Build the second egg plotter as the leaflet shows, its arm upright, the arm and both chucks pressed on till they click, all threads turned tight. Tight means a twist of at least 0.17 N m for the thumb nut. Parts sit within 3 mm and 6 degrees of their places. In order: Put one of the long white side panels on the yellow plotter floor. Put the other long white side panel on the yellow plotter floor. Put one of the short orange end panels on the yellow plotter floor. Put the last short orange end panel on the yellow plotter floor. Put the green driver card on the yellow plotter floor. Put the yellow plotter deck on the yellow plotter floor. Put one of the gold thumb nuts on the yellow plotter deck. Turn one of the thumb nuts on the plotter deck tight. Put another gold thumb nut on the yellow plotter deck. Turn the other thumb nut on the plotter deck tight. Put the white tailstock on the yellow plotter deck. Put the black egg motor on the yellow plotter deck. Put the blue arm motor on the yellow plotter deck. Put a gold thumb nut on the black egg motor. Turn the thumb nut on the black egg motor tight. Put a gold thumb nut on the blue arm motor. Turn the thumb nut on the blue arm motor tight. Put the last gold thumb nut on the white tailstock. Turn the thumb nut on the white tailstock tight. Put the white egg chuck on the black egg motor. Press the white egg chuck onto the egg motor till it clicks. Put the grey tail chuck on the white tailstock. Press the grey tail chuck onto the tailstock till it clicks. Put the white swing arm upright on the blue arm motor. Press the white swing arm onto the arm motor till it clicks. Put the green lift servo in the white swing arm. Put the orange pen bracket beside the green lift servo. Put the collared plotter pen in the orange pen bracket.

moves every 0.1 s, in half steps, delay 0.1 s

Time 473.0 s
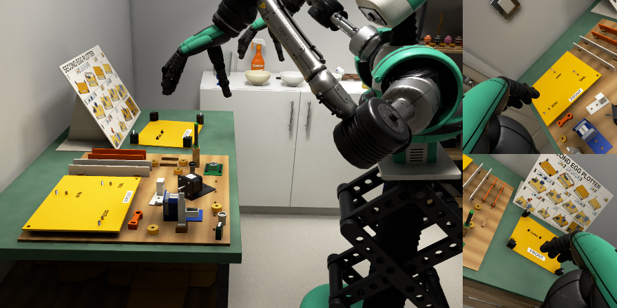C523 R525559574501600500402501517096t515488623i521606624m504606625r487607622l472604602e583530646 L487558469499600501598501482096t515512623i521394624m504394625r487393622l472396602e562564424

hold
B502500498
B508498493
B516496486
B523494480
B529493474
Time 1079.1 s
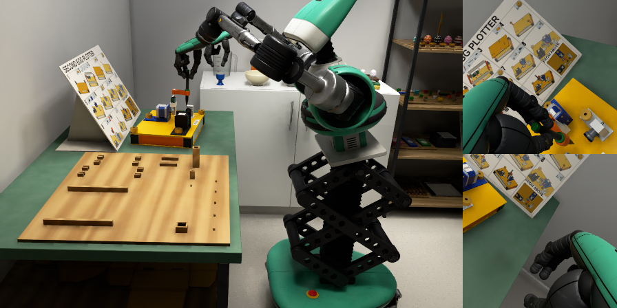C523 R490586682500600500401500488026t515526624i523567626m506567625r490541566l478539560e565573744 L468583619495600503593506464005t514465625i524447625m506443625r490457556l478458551e530552532

Lt501507500i500489500m500492500r500501502
Lt501504500i500491500m500494500r500502506l501502505
Lr500501504l501501504
Lm501500500r500503505l501502504
Lr500502503l500501504
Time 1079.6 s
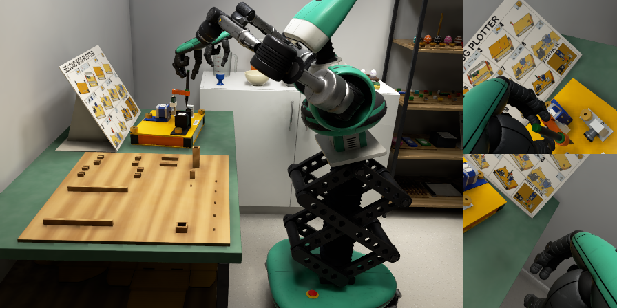C523 R490586682500600500401500488026t515526624i523567626m506567625r490541566l478539560e565573744 L468583619495600503593506464019t515471625i524436625m506436625r490459561l479460555e530552532

L502498499r500501503l500500504
L502490499r500500502
L502478499
L505454497r500499502
L511434490t500502500i500498500m500498500
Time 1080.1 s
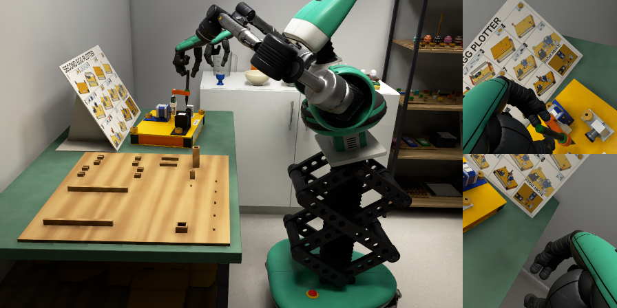C523 R490586682500600500401500488026t515526624i523567626m506567625r490541566l478539560e565573744 L468580618495600503593506464019t515470625i524436625m507436625r490461565l478461559e530552532

L522424477t500507500i500492500m500492500e521474493
L534428462t500510500i500490500m500490500
L550440444
L562458433
L560478434
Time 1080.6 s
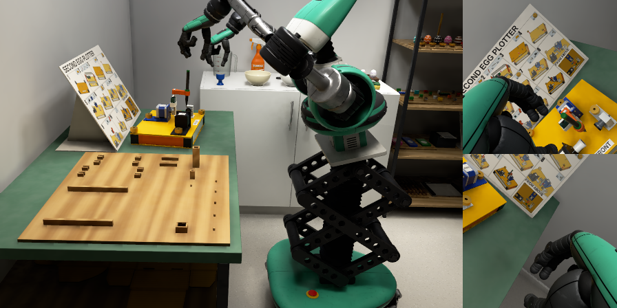C523 R490586682500600500401500488026t515526624i523567626m506567625r490541566l478539560e565573744 L476564610494600503593507464038t515480625i524426625m507427625r490460566l479461559e536547529

L551492443
L535504463
L521506480
hold
hold
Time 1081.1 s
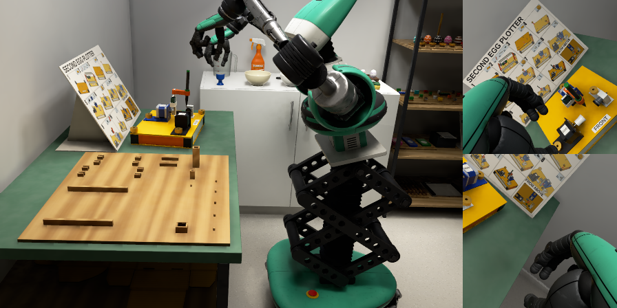C523 R490586682500600500401500488026t515526624i523567626m506567625r490541566l478539560e565573744 L486563599494600503593507464039t515480625i524426625m507426625r490460566l479461559e543550517

L500500500
hold
hold
hold
hold
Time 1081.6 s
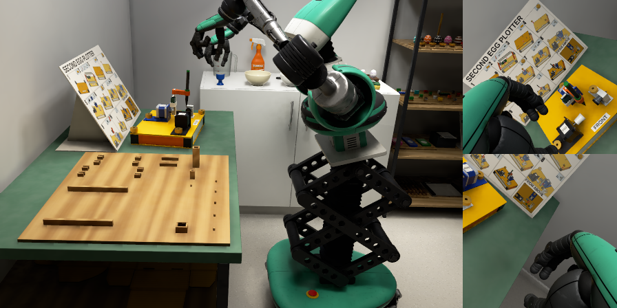C523 R490586682500600500401500488026t515526624i523567626m506567625r490541566l478539560e565573744 L486563599494600503593506464039t515480625i524426625m507426625r490460566l479461559e543550517

hold
hold
hold
hold
hold
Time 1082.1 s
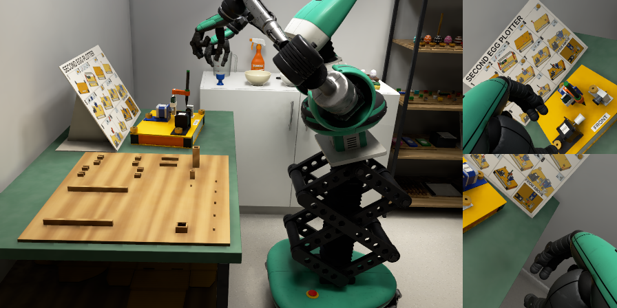C523 R490586682500600500401500488026t515526624i523567626m506567625r490541566l478539560e565573744 L486563599494600503593506464039t515480625i524426625m507426625r490460566l479461559e543550517

done
